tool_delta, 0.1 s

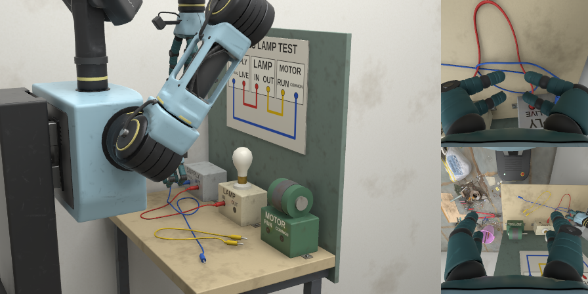R -63 159 1281, 0 100 0, -50 0 86, 112, tips 19 -66 131, 19 66 131, -19 66 131, -19 -66 131. L -151 567 1717, 0 100 1, -36 -1 93, 25, tips 19 21 109, 19 -20 109, -19 -20 109, -19 20 109. Base. Camera 635, 0 25 97, 100 0 0

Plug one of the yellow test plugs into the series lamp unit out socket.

R499500500 L499435499501500520501t500500500i500500500m500500500r500500500 B500500500
